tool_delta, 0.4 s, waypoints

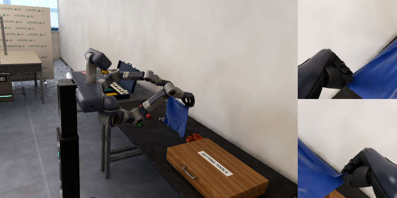R 327 605 1550, 38 90 19, 72 -42 55, 0, tips 15 40 125, 21 51 126, 4 48 126, -13 47 121, -28 48 110. L 219 607 1774, 38 91 17, -88 41 -24, 0, tips 13 -39 125, 19 -50 125, 4 -48 126, -13 -47 121, -27 -49 109. Base. Camera 1799, 3 35 94, 100 -8 0

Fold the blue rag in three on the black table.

R500500502500500500500t503522491i498486494m501493496r500500500l500500500 L499500500500499500500t504476490i500512496m501506497r500499500l500500500 B500500500
